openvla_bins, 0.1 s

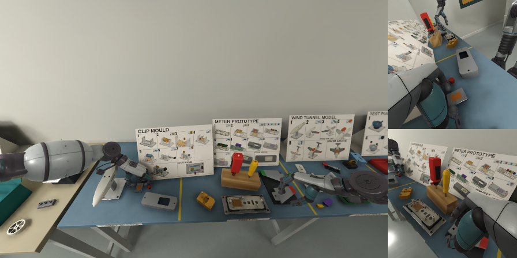R 426 305 583, -38 83 42, -41 -55 73, 34, tips 21 31 153, 30 86 154, 6 86 154. L -296 314 718, 1 90 44, -100 4 -6, 25, tips 24 -26 133, 25 -90 135, 9 -54 92. Base. Camera 688, 0 -79 -61

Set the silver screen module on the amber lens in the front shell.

128 128 128 128 128 128 73 128 128 128 128 128 128 128 128 128 128 128 128 128 128 128 40 128 128 128 128 129 128 128 128 128 128 128 128
